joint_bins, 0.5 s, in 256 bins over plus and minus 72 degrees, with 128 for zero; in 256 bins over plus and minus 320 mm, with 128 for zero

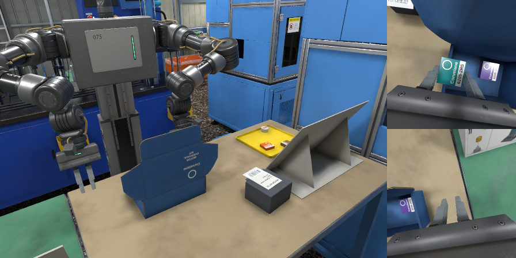R joints 87 33 -103 98 -67 -20 -31, 587 -230 163, 31 2 -95, 7 -100 0, 19. L joints 83 19 -107 103 -71 -33 -4, 537 139 117, 37 2 -93, 5 -100 0, 56. Torso joints 834. Base. Camera 1286 -211 633, -81 39 -43, 45 89 -4

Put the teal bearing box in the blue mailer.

128 128 128 128 128 128 128 45 126 115 130 113 128 130 128 103 128 128 128 128
